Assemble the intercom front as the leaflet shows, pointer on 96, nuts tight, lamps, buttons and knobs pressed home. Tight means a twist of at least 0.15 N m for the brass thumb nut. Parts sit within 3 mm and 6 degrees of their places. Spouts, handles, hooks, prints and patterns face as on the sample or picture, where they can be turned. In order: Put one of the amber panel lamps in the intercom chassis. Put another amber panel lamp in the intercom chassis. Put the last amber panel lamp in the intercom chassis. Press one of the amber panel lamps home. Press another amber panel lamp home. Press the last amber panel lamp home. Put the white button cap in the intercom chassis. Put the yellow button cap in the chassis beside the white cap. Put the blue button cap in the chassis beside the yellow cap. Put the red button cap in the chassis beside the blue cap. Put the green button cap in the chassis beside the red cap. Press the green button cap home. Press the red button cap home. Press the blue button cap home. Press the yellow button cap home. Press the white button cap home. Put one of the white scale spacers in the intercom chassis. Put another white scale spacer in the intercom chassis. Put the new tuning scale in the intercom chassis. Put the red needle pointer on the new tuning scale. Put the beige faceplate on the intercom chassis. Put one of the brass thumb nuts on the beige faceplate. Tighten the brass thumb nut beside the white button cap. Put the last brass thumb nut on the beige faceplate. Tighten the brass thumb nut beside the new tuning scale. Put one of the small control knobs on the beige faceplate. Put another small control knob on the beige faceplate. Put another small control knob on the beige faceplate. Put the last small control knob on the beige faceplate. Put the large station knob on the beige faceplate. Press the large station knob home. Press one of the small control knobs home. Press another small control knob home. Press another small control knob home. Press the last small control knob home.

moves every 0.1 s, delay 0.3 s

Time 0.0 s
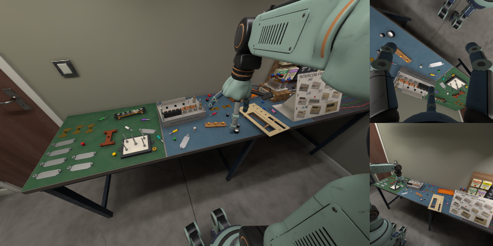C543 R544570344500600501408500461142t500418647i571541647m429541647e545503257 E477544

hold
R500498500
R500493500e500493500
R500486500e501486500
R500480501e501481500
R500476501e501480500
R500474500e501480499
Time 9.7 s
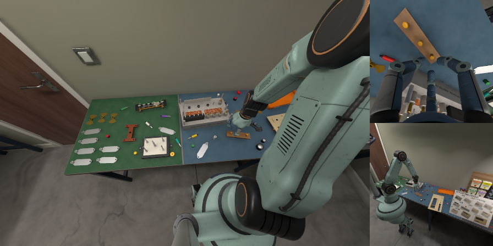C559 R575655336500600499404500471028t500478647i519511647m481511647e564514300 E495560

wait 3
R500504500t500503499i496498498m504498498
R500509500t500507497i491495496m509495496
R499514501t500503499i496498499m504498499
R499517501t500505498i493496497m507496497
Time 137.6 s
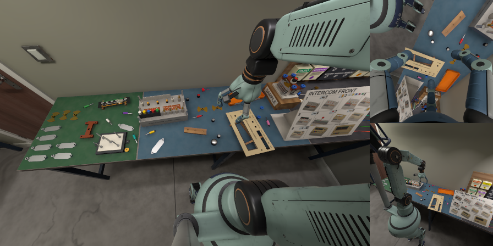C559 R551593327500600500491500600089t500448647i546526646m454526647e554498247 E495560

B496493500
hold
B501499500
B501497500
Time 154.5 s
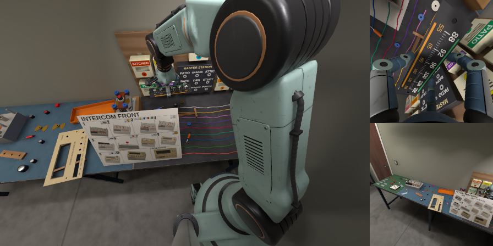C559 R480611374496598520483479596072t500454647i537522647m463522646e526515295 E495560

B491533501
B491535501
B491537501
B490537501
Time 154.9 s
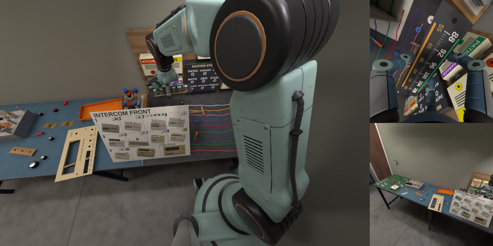C559 R480611374496598520483479596072t500454647i537522646m463522646e526515296 E495560

B490537502
B490537502
B491536501
B491535501
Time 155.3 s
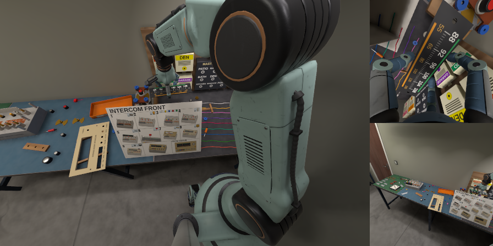C559 R480611374496598520483480596072t500454647i537522646m463522646e527515295 E495560

B492533501
B492530501
B493528501
B493524501
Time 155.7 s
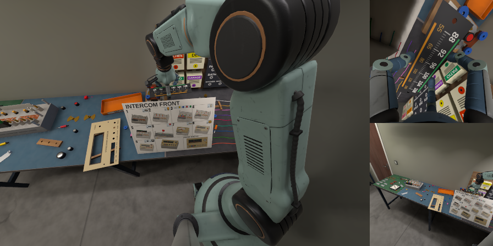C559 R480611374496598520483479596072t500454647i537522646m463522646e527515295 E495560

B494521501
B496517501
B497513500
B498509500
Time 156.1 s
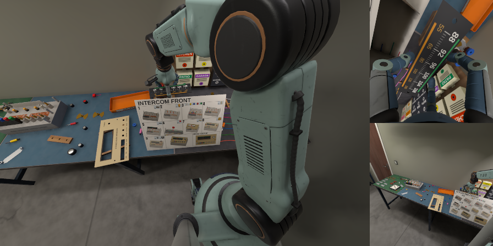C559 R480611374496598520483479596072t500454647i537522646m463522646e527515295 E495560

B499505500
Ri499497500m502499500
B500501500
B500503500
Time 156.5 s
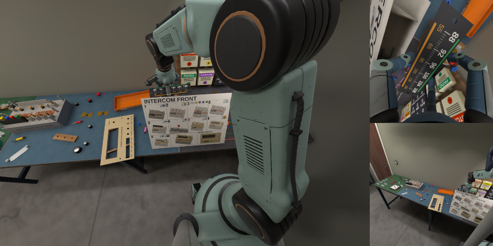C559 R480611374496598520483479596072t500454647i537522646m463522646e527515295 E495560

Ri497498500m501498500 B500506500
B500509500
B500510500
B500512500
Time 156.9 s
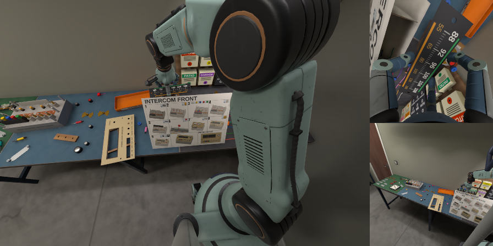C559 R480611374496598520483479596072t500454647i537522646m463523646e526515295 E495560

B500513500
B500515500
B499517500
B499519500
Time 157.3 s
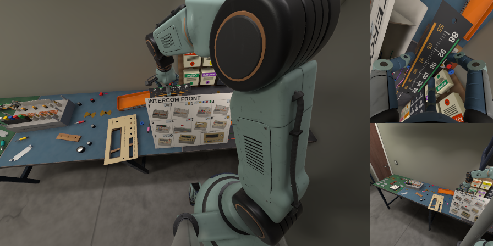C559 R480611374496598520483479596072t500454647i537522646m463522646e526515295 E495560

B500521500
B501522500
B500524500
B500525500
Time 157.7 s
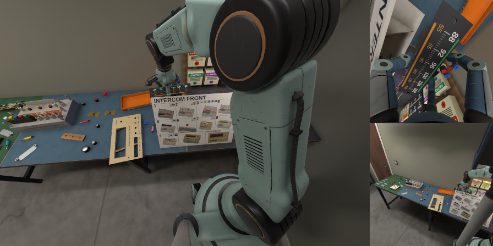C559 R480611374496598520483479596072t500454647i537522646m463522646e526515295 E495560

B500527500
B500528500
B500530500
B500531501
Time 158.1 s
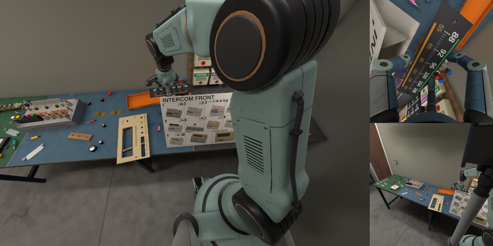C559 R480611374496598520483480596072t500454647i537522646m463522646e526515295 E495560

B500532501
B500533500
B500534500
B500535500
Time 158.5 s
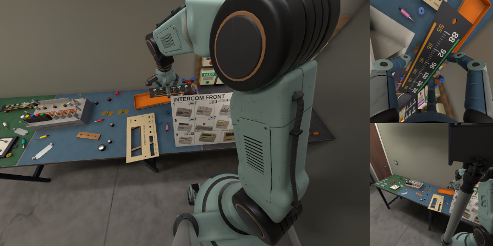C559 R480611374496598520483479596072t500454647i537522646m463522646e526515295 E495560

B500536500
B500537500
B500538500
B500538500
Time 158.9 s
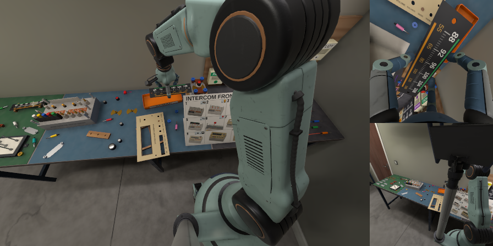C559 R480611374496598520483479596072t500454647i537522646m463522646e527515295 E495560

B500539500
B500540500
B500540500
B500540500
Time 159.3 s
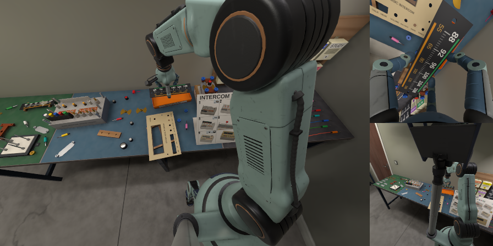C559 R480611374496598520483479596072t500454647i537522646m463522646e527515295 E495560

B500540500
B500540500
B500540500
B500540500
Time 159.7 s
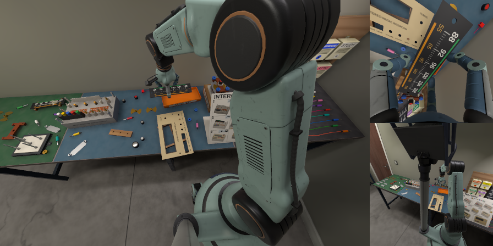C559 R480611374496598520483479596072t500454647i537522646m463522646e527515295 E495560

B500540500
B500539500
B500539500
B500539501
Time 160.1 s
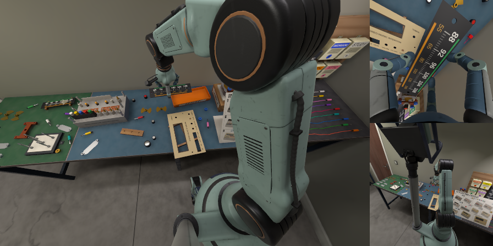C559 R480611374496598520483479596072t500454647i537522646m463522646e526515295 E495560

B500538501
B500537500
B500537500
B500536500
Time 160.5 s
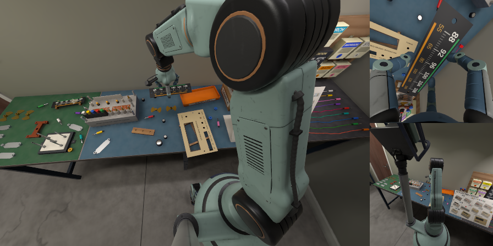C559 R480611374496598520483479596072t500454647i537522646m463522646e526515295 E495560

B500535500
B500533500
B500532500
B500531500
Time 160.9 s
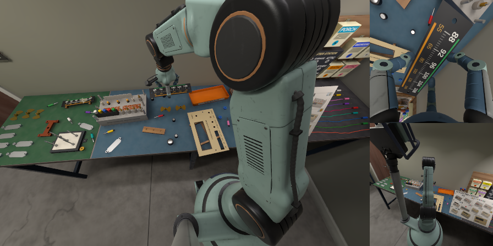C559 R480611374496598520483479596072t500454647i537522646m463522646e527515295 E495560

B500531500
B500529500
B500528500
B500526500
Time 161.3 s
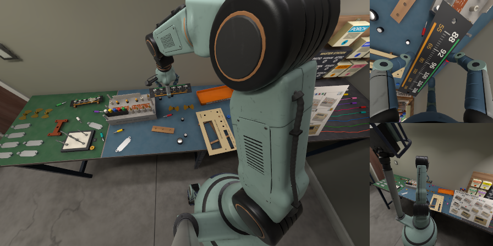C559 R480611374496598520483479596072t500454647i537522646m463522646e526515295 E495560

B500524500
B500523500
B500521500
B500519500
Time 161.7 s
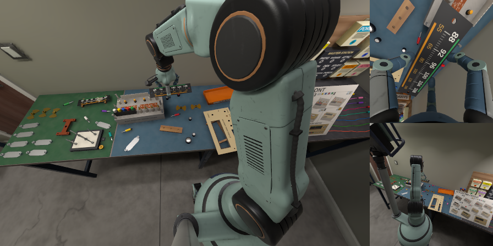C559 R480611374496598520483479596072t500454647i537522646m463522646e527515295 E495560

B500518500
B500516500
B500514500
B500512500
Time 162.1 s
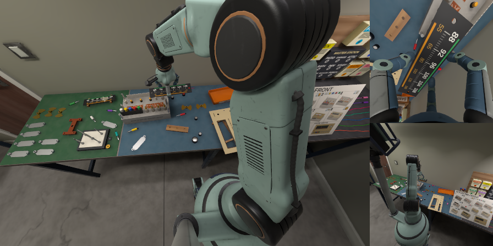C559 R480611374496598520483479596072t500454647i537522646m463522646e527515295 E495560

B500510500
Ri499497500m502499500 B500509500
B500507500
B500505500
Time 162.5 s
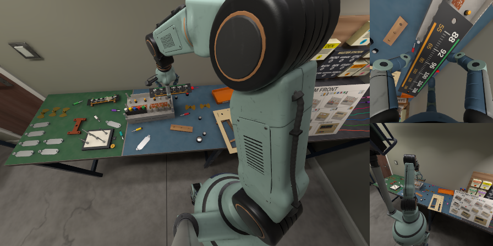C559 R480611374496598520483479596072t500454647i537522646m463522646e527515295 E495560

Ri497499499m501498500
B500501500
B502504500
B505510500
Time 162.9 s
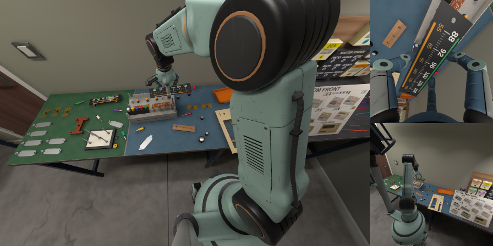C559 R480611374496598520483479596072t500454647i537522646m463523646e527515295 E495560

Ri499497500 B509517500
B512523500
B515527500
B517531500
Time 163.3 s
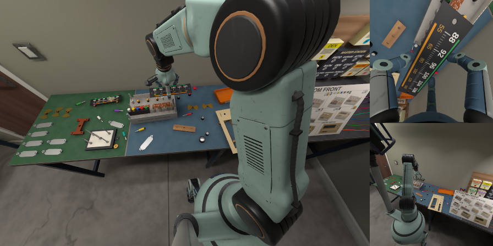C559 R480611374496598520483479596072t500454647i536523646m463522646e526516296 E495560

B518533500
B518534499
B518534499
B517532500
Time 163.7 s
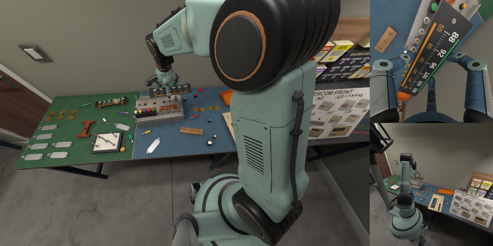C559 R480611374496598520483479596072t500454647i537522646m463522646e526515296 E495560

B516529500
B514526500
B511521500
B508516500
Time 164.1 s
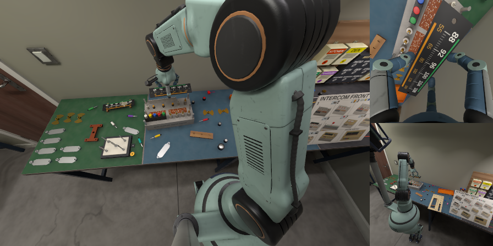C559 R480611374496598520483480596072t500454647i537522646m463522646e527515295 E495560

B505510499
hold
hold
R502500499 B500500500
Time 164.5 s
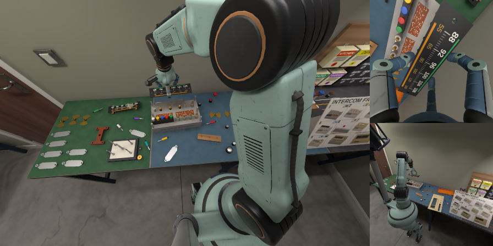C559 R480611374496598520483480596072t500454647i537522646m463522646e527515295 E495560

R499506500
R497515501
R496527502
R497536502
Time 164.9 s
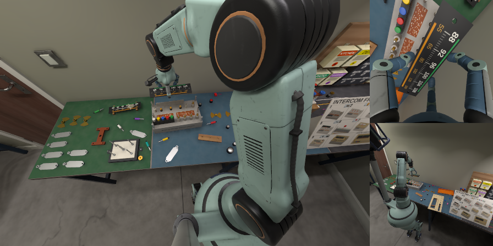C559 R480611374496598520483479596072t500454647i537522646m463522646e526516296 E495560

R496543502
R495545502501501500500
R497538501m502500500
R498527500
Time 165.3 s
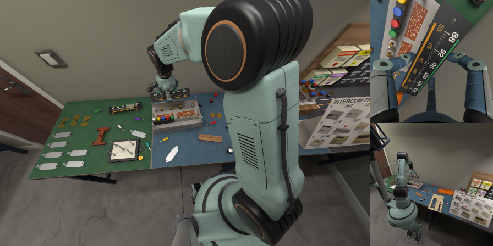C559 R479622375496598520483480597072t500454647i537522646m463522646e523519299 E495560

R499516500
R500509500t500505500i496497500m502497500
hold
hold
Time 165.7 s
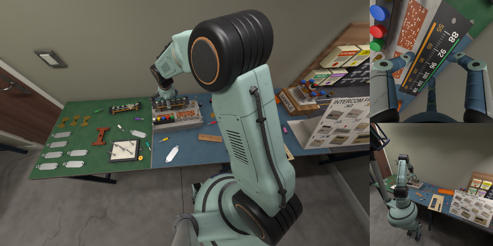C559 R477638376497598521484479597072t500454647i537522646m464523646e519526305 E495560

R500500500
hold
hold
hold
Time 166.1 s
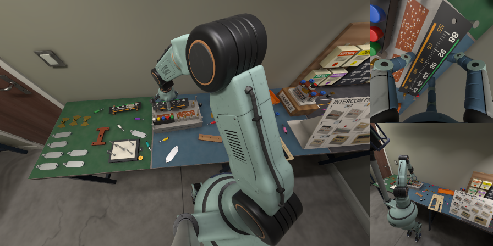C559 R477641376496598521484479596071t500454647i536522646m464522646e519527306 E495560

hold
R499503499
R499506499499499501500
R499508499500499501500
R499508499502500501500
R499506499502500501500
R499503500502499501500
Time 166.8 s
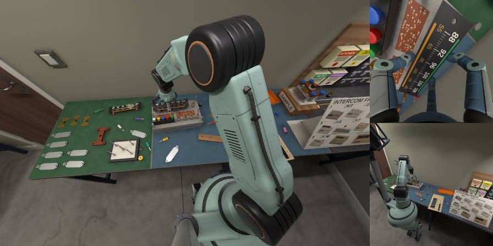C559 R477643375496598520484479596071t500454647i536522646m464522646e518528307 E495560

R500502500
hold
hold
hold
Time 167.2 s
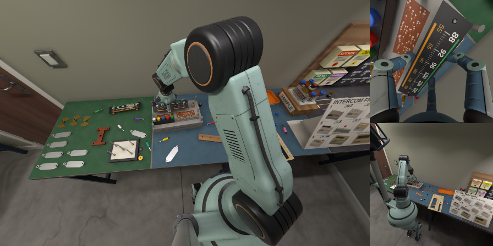C559 R476645375494597523483476596071t500454647i536522646m464522646e518528307 E495560

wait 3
Rt500502500i499498500m501499500
Rt500501500i500500501m500500501
Rt500498500i502501500m498501500
Rt500496500i503502500m496502500
Rt500492499i508504499m491505500
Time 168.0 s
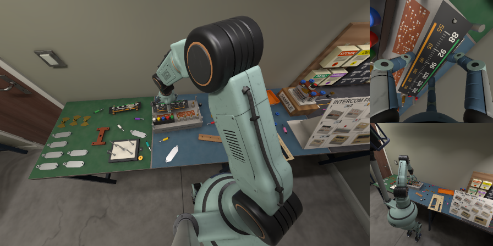C559 R476645375494597523483476596071t500454647i536522647m464522646e518528307 E495560

Rt500494499m489505500
Rt500498500i505502500m489505501
Rt500501500m491504500
Ri501500500
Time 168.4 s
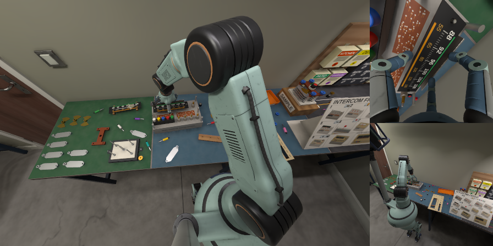C559 R476645375494597523483476596082t500448647i541525647m460524646e518528307 E495560

hold
hold
R500497499m499500501
R501493498m500500501
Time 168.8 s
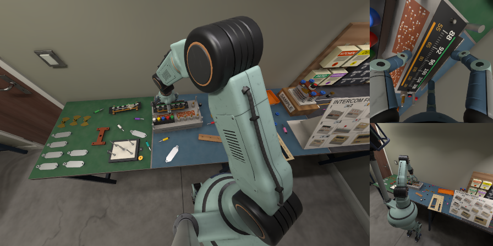C559 R476645375494597523483476596091t500448647i545526646m451528646e518528307 E495560

R501486497m503498500
R502480496m504498500
R508476498499496500500m504498500
R515477503498490499500t500506500i495496500m505498500
R527481510497482498500t500512500i490493500m511494500
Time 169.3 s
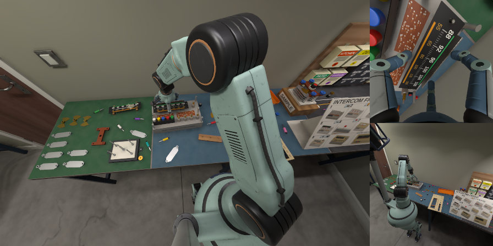C559 R477642374494597523483476596091t500448647i545526646m451528647e519526305 E495560

R537487517497475497500t500512500i490494500m511494500
R546494524497469496500t500512500i490494500m510494500
R551498527496464495500t500512500i490494500m510494500
R554500528497462494500t500512500i490494500m510494500
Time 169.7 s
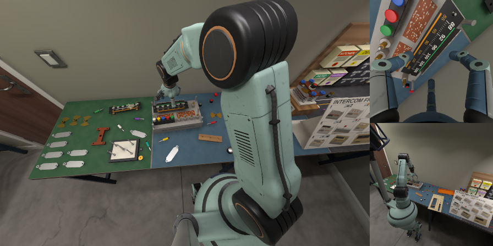C559 R484632376492598520468479592078t500454647i540523646m458524647e525521303 E495560

R554500529499461493500t500511500i490494500m511494500
R554501528500461493500t500505500i496498500m509495500
R554503528500462493500t500504500i496498500m505497500
R553510527501463494500m502499499
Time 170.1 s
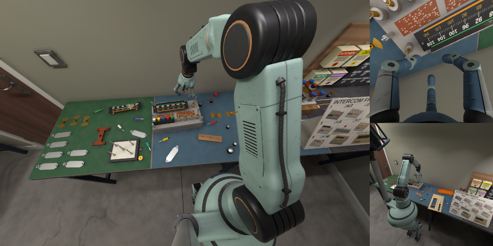C559 R505630386492599511425486565049t500469647i528516647m471517647e535523309 E495560

R550517526502464494500t500504498i495497498m503498498
R549525525504465494500t500502499i498499499m502499499
R547532524504467495500t500503499i497498499m504498499
R544536522504469496500
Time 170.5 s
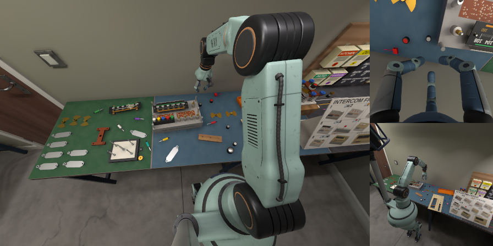C559 R529632399496600508401495513034t500476647i522513647m479512647e544530318 E495560

R540537520505472497500
R531533515504478497500t500497501i501501501m498501501
R521526510503485498500
R511517506502492499500
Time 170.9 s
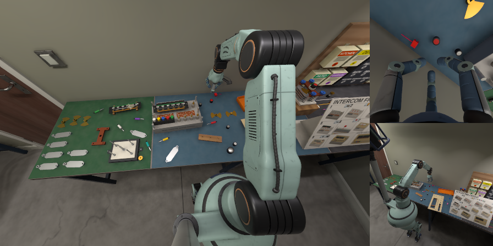C559 R550645409499599511407503464026t500480645i519511645m482511645e552541327 E495560

R505510503502496500500m499501501
R501504501501499500500
hold
hold
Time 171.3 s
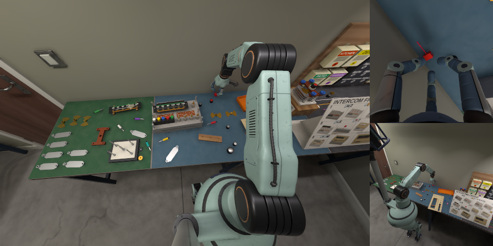C559 R561657414498599514419507442029t500477646i520511646m481511646e558549332 E495560

hold
hold
hold
hold
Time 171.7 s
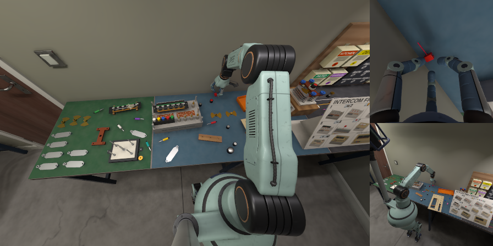C559 R561658415498599515419507442030t500477646i520511646m480512647e558550332 E495560

R500502501
R500505502
R500509504500501500500
R499512505500502500500
R499514504
R500513504501501499500
R500512502
